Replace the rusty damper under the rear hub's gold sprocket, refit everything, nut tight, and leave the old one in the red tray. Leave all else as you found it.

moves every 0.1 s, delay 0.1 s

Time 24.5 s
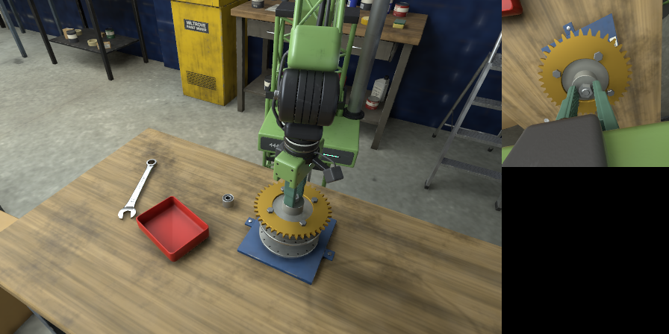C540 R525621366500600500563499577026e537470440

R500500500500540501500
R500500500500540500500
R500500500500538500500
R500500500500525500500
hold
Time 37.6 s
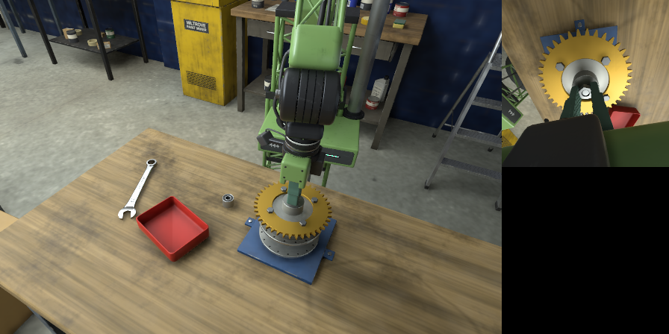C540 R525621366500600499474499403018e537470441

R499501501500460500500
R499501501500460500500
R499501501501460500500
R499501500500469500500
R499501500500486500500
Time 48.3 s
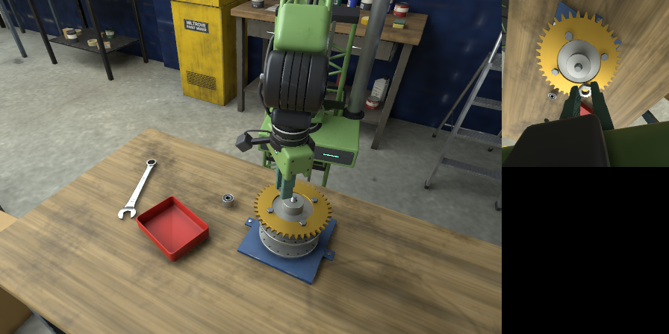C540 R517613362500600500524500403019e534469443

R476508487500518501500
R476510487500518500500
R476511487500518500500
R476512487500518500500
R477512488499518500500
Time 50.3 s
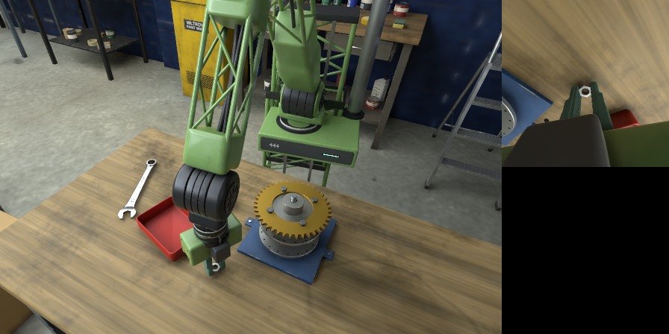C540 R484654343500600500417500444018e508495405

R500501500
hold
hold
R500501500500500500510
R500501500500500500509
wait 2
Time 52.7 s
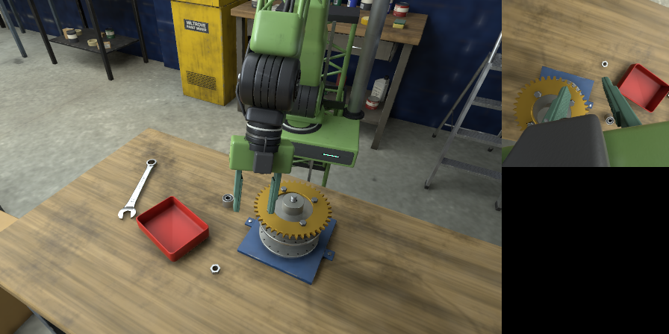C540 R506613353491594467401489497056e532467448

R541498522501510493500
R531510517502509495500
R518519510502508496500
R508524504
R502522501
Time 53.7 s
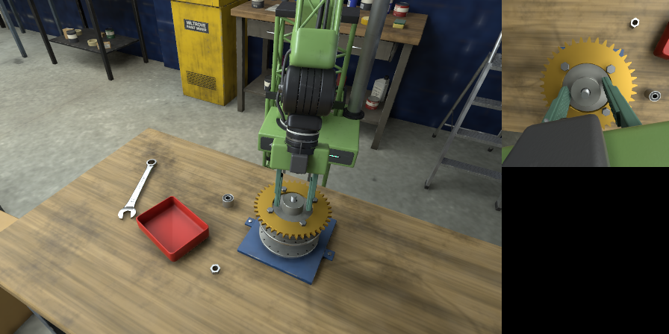C540 R525624364495595470401500517056e538468447

hold
hold
R500500500500500500460
R500500500500500500460
R500500500500500500460
R500500500500500500460
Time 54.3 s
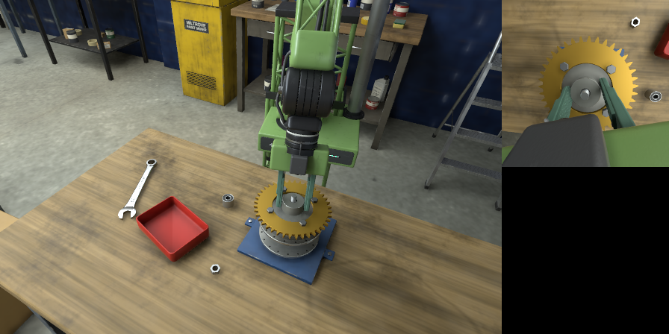C540 R525625364495595470401500517045e538468446

R500500500500500500490
R500500500500500500490
R500500500500500500490
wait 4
R500491500
R500481500
R500473500
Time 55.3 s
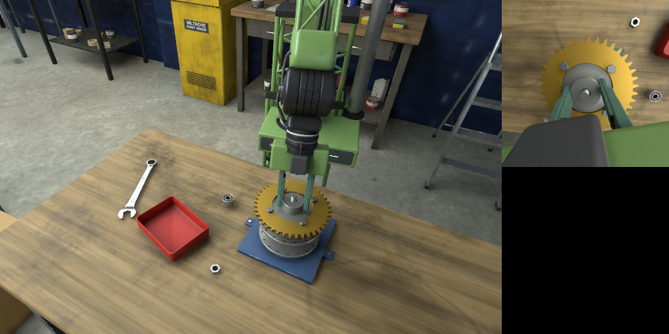C540 R525624364495595470401500517045e538468447

R500467500
R500466500
R499468499
R494475487500501500500
R489482476
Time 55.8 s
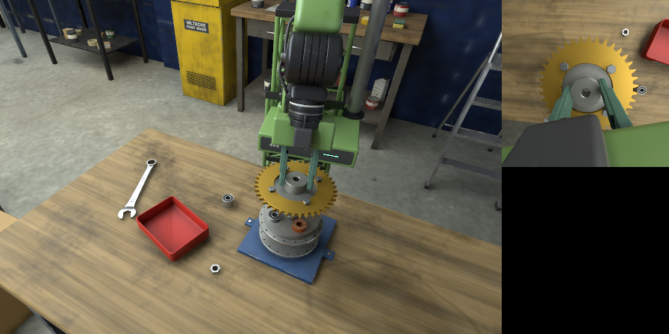C540 R525608364495595470401500517045e540463461

R484499464500501500500
R481513458499502500500
R480522456500502500500
R481524458500502500500
R481526458
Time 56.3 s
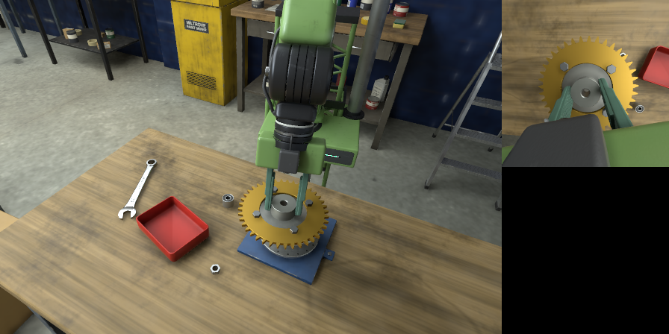C540 R516609344494595471402500520045e535469444

R481528459499501501500
R482530461499501501500
R483533463499501500500
R485535468499501500500
R489536475500501500500
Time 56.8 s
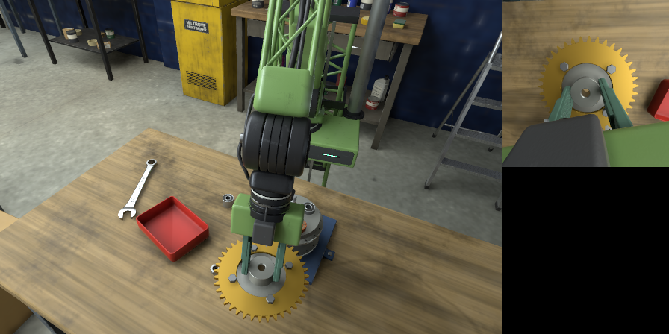C540 R505629320493595470402500522045e526485413

R494532485
R497526493
R499517499
R500512501
R500505501
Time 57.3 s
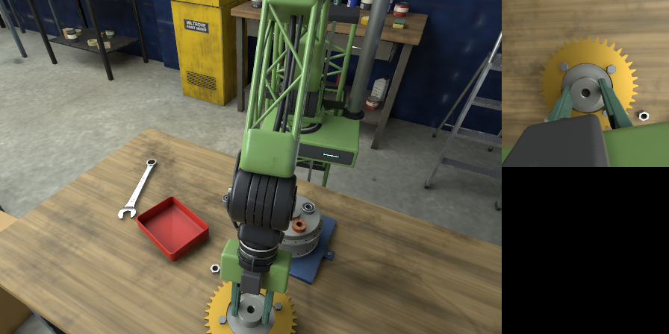C540 R503645313493595470403500523045e523494402

R500500501
R500499501
hold
hold
R500501500500500500511
hold
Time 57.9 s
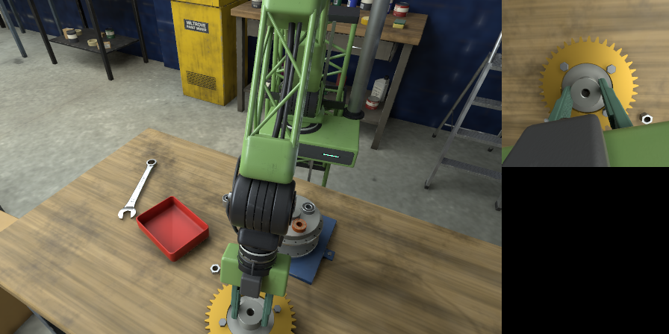C540 R503646314493595470403500523045e523494402

hold
hold
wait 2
R500495500
R500490500
R500485500
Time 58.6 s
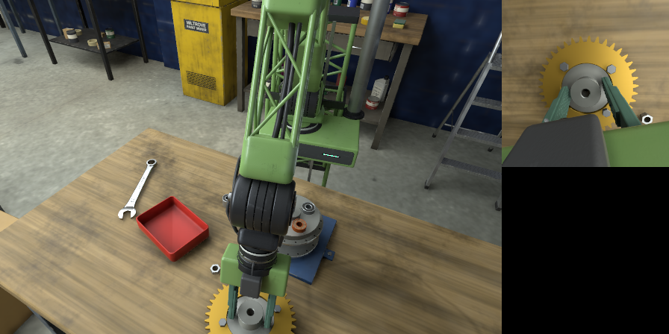C540 R503645314493595470403500523056e523494402

R501482501499500500482
R506476509497500501500
R512472518495499502500
R519472528494498501500
R524476535496498501500
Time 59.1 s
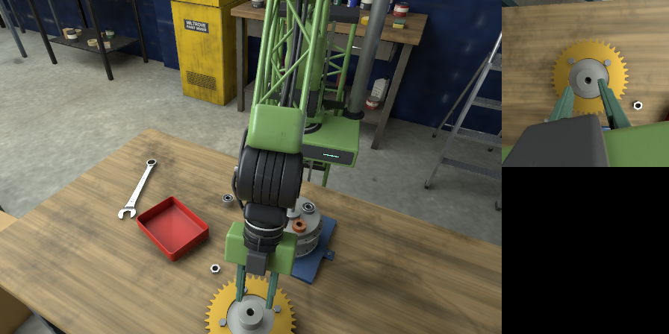C540 R505634318492594466402500522037e527486412

R527480540499498500500
R528483541502497499500
R526486542506497499500
R527488542509497498500
R523494537510497498500
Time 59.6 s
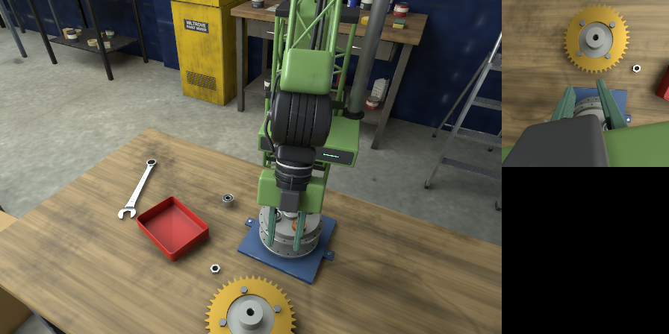C540 R519623340494594465402500517038e535473433

R518499530509498498500
R512505519507499499500
R506508511505499499500
R503508504504499499500
R501504501
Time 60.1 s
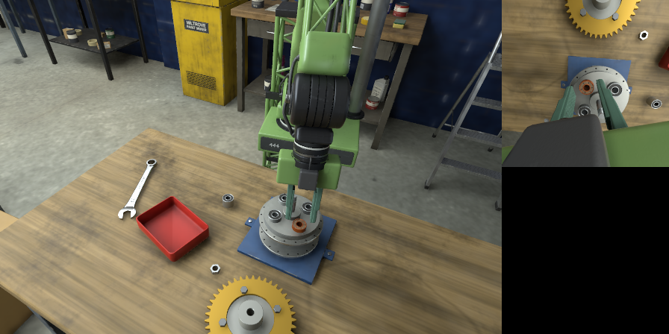C540 R528623354497598478401500514038e539471439

hold
hold
hold
R500508500
R501516501
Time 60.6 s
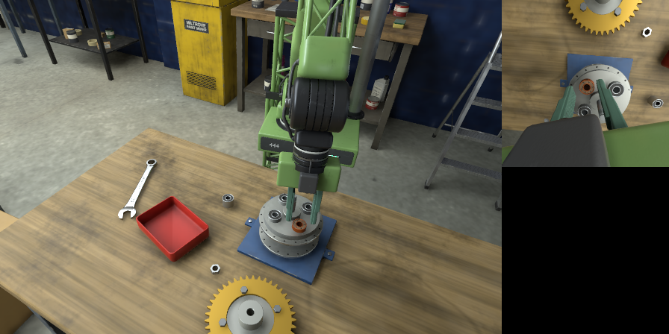C540 R528624354497598480401500514038e539471438

R501517500
R500512500
R499507500
R500503500
R500501500
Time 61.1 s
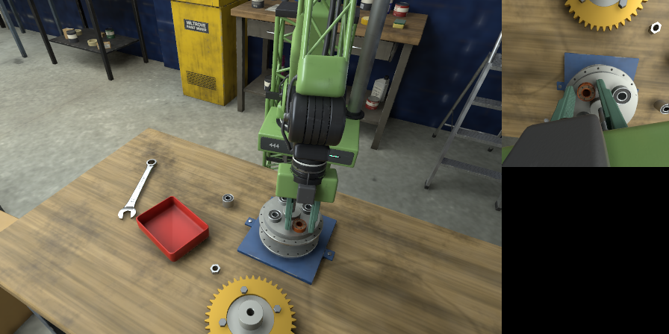C540 R528631354497598480401500514038e538474432

hold
R500500500
hold
R500500500500501500462
hold
hold
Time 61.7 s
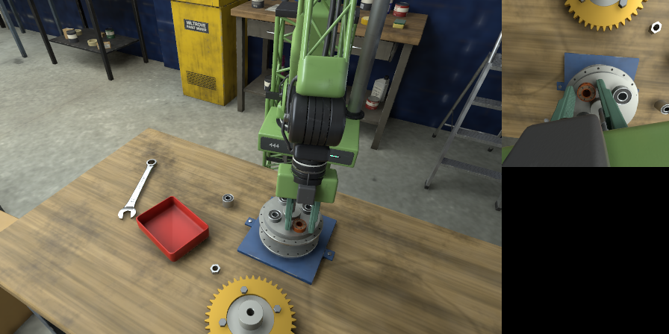C540 R528631354497598480401500514036e538474432

hold
hold
hold
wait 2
R500494500
R500488500
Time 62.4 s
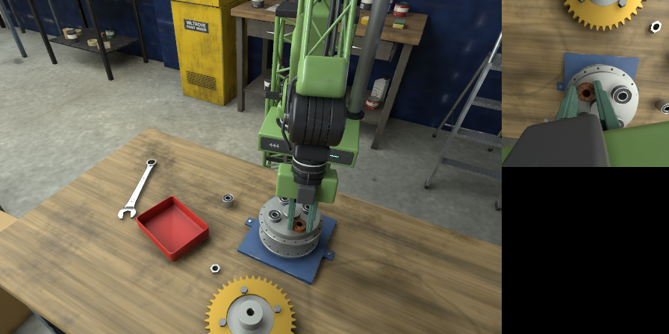C540 R528631354497598480401500515028e538474432

R500483500
R498481500
R486482503500502500500
R472484506500505500500
R460491508500507500500
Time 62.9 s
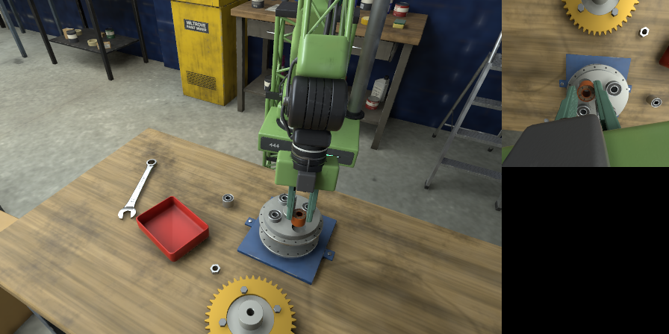C540 R526622355497598480401500516028e538471439

R454498509500508500500
R451503510500509500500
R451504510500509501500
R451506510501508501500
R451507510501508501500
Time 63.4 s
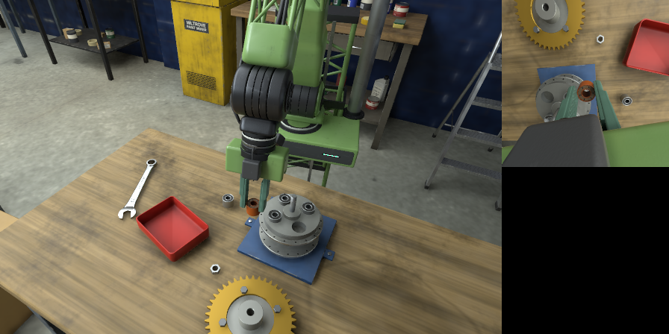C540 R501621359494598480405501531028e527470442

R451507510500508500500
R452507510500508500500
R451510510500508501500
R453513510500508501500
R456515509500507501500
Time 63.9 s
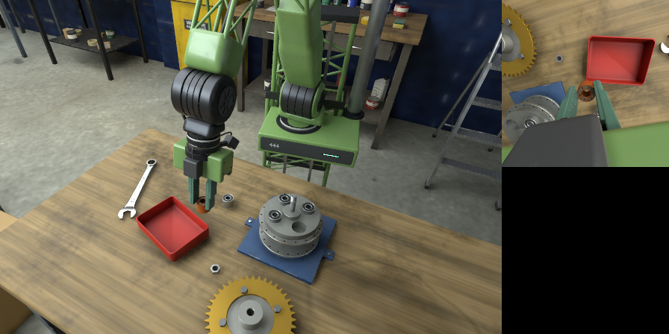C540 R473626365491598482411500545028e513474440

R461517508500506501500
R472519506500505500500
R484518504
R493513501
R499507500
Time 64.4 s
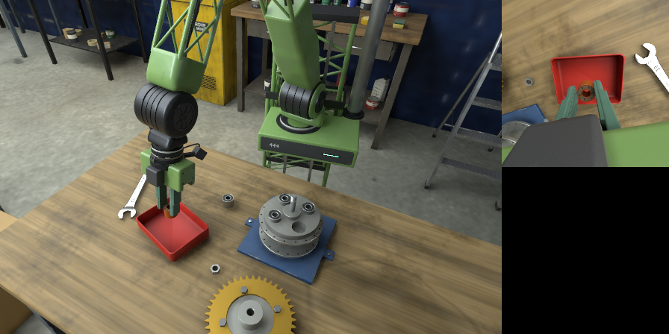C540 R455635368490598483415500553028e499480435

hold
hold
hold
R500500500
R500502500
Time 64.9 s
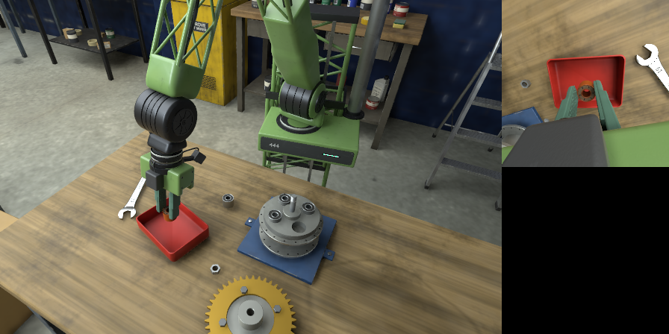C540 R455637368489598483415500553028e499480434

R500508501
R501515501
R501519500
R501519500
R500516500
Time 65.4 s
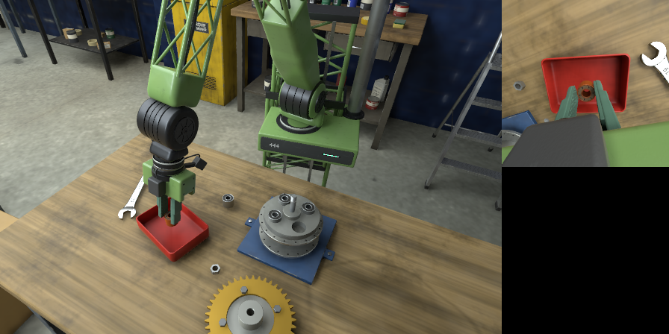C540 R455643368490598483415500553028e496483430

R500511500
R500506501
R500504501
hold
hold
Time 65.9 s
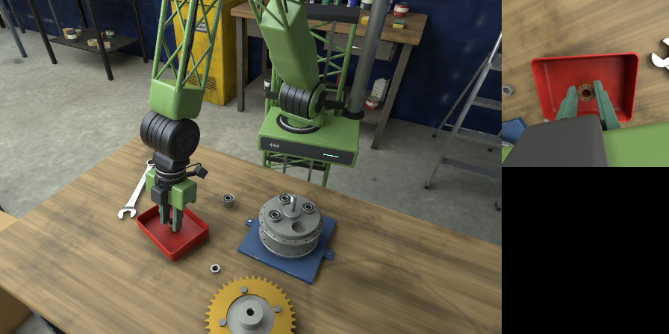C540 R455649369489598483415500553028e494486426

hold
R500500500500501500510
hold
hold
hold
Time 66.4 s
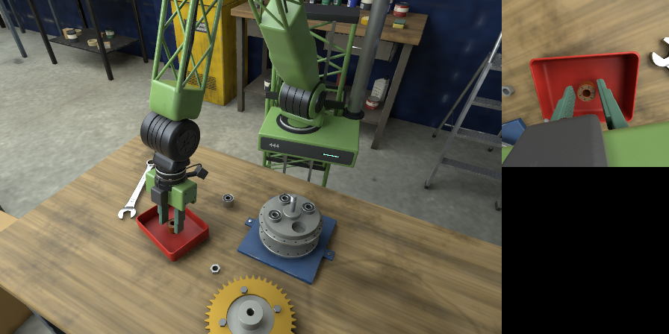C540 R455649369489598483416500554038e493486426

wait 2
R500492500
R500485500
R501479500
R502476500
R511475507498499502500
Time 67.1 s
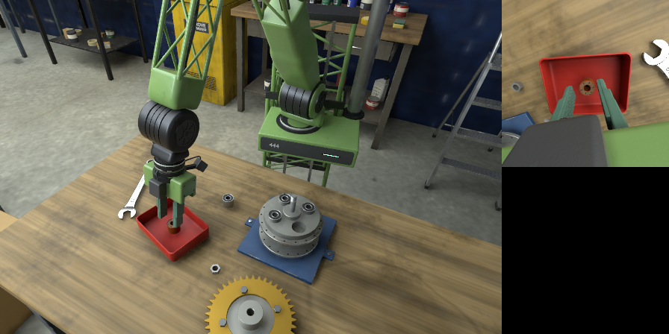C540 R455642369489598483416500554038e496483430

R523479515496498503500
R534488524497497502500
R541498529499496500500
R544505531504496497500
R544508532508496495500
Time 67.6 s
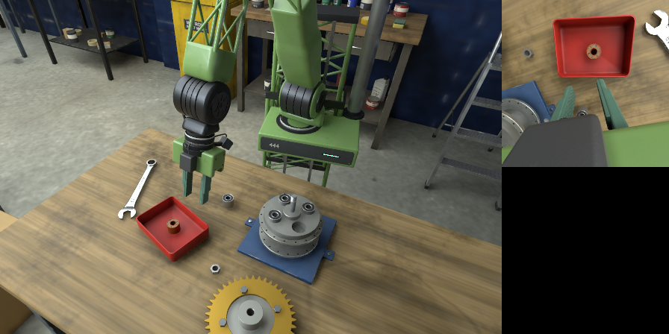C540 R472635380488597479413500550038e508474442

R537512528510496494500
R528514522511497494500
R517514513509498495500
R509512507506499497500
R503508503
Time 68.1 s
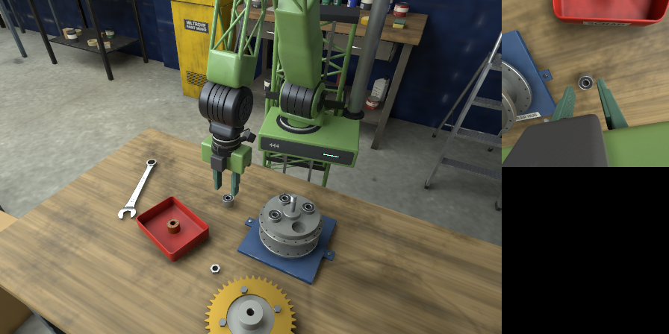C540 R487641392497600495411500545038e512474440

R500504500502500499500
R500501500
R500501500
hold
hold
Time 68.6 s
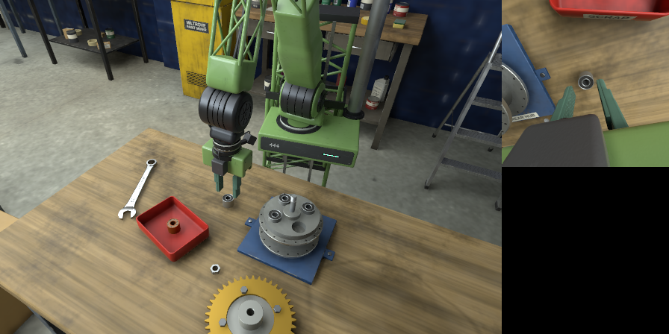C540 R488643393499600498410500545038e511475438

R500508500
R500516500
R499517499
R500512501
R500508500
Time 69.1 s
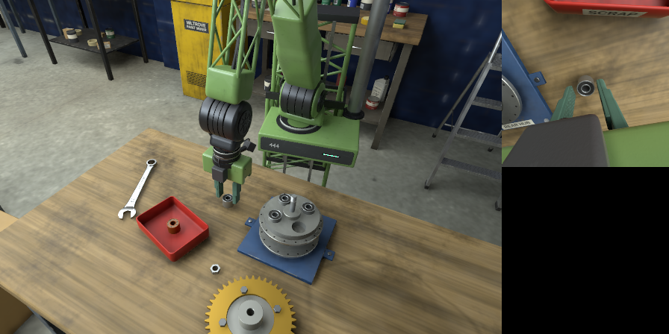C540 R487649393499600498411500545038e509478433

R500504500
hold
hold
hold
R500500500500500500462
hold
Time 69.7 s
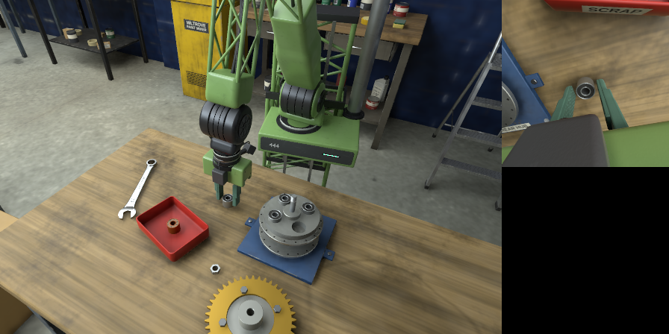C540 R487651393499600498411500545038e508479431

hold
hold
hold
hold
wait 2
R500494500
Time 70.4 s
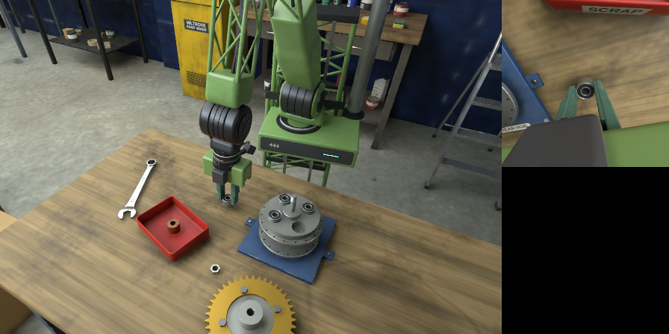C540 R487651393499600498411500545029e508479431

R501487499
R505476496
R509467491500498500500
R517462484500495500500
R524462477500493500500
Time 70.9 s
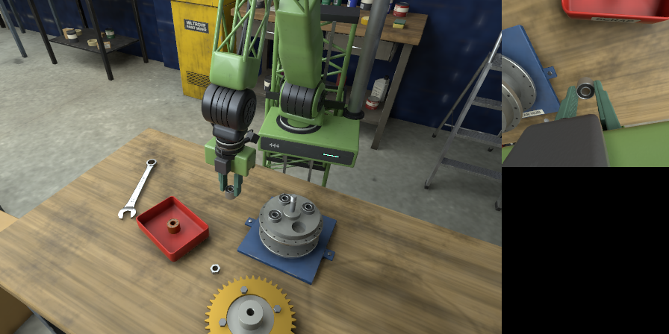C540 R490638390498600498410500543029e514474439

R529464473500493500500
R530465472500493499500
R531467471500492499500
R532469470499492500500
R533472469500493500500
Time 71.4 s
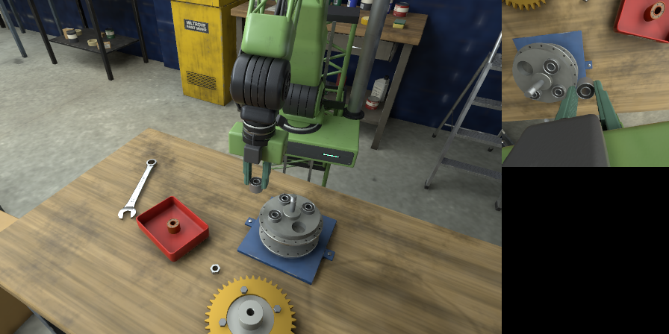C540 R507619375499600498404500529029e529468448

R534476468500493499500
R535488467500492499500
R534501468500493500500
R524518476500495500500
R513529488
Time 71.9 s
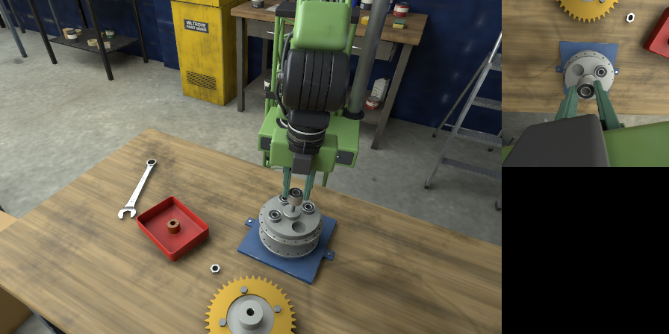C540 R526612358499600498401499516029e538469444

R505527496499499499500
R501519499
R500511501
R500506500
R500502500
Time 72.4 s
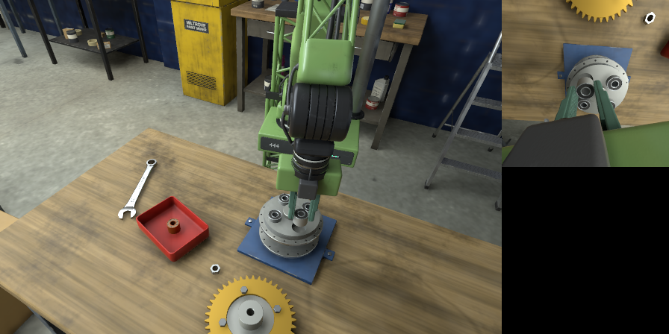C540 R528624356500600497401500514029e538473433

hold
hold
hold
R500503500
R500507501
R500508500
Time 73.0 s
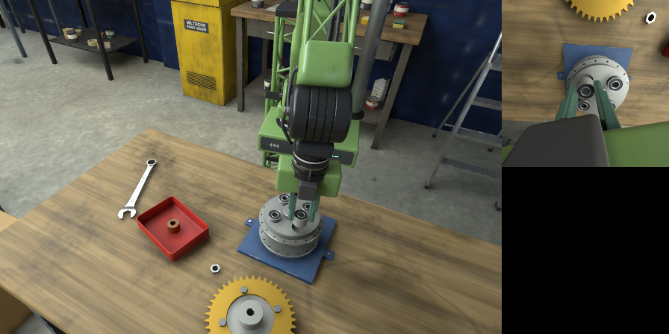C540 R528624356500600497401500514029e538474433

R500506500
R500505500
R500505501
R500505500
R500505500
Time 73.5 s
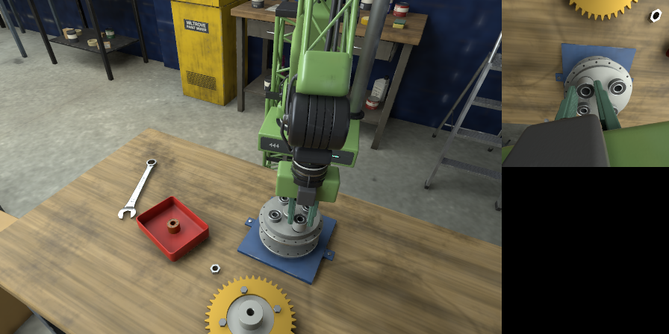C540 R528628356500600497401500514029e538475430

R500505500
R500505500
R500504500
R500504500
R500503500
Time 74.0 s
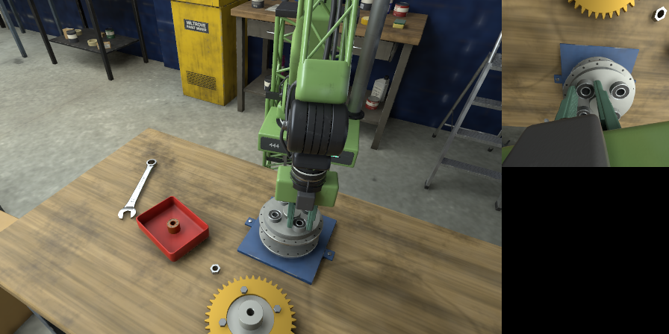C540 R528631356500600497401500514029e537476428

R500502500
hold
hold
R500501500501500500510
R500501500500500500508
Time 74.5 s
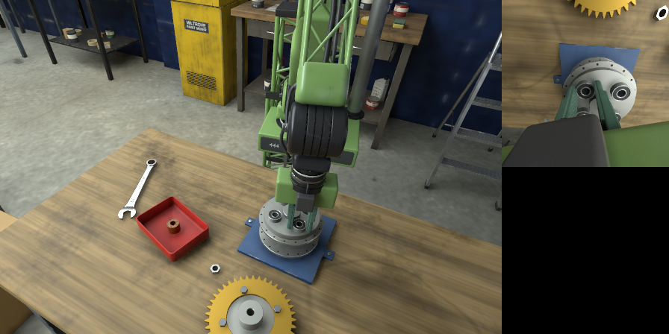C540 R528632356500600497401500514029e537476427

R500501500500500500500
hold
hold
hold
R500494500
R500487500
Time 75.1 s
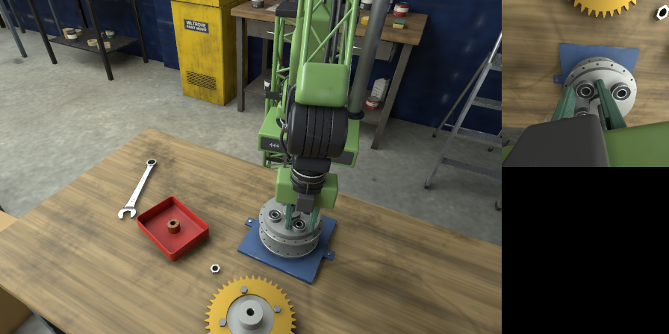C540 R528632356500600498401500514037e537476427

R500481500
R499479498499500500519
R493480488494501501500
R486484476488502502500
R479494464484502503500
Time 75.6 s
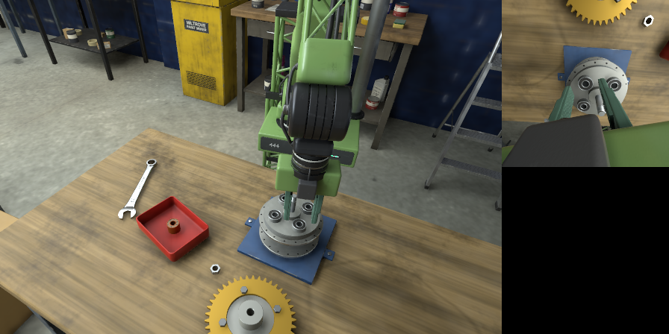C540 R527622354499600494401500515050e538473434

R474503457483502503500
R472510453486503503500
R471512453489503503500
R472515455494503502500
R473516459
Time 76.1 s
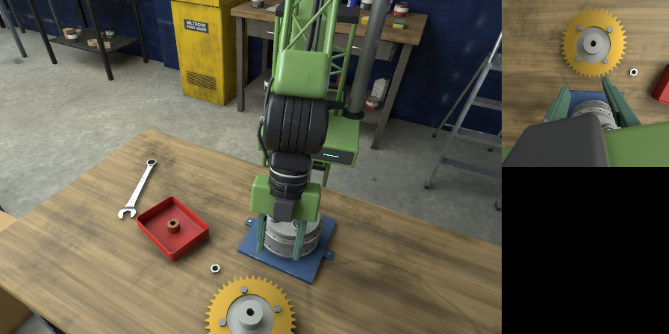C540 R514623331493595468402500520056e532477426

R477518465500502500500
R483518474501502499500
R490516485502501499500
R495513493
R498508497
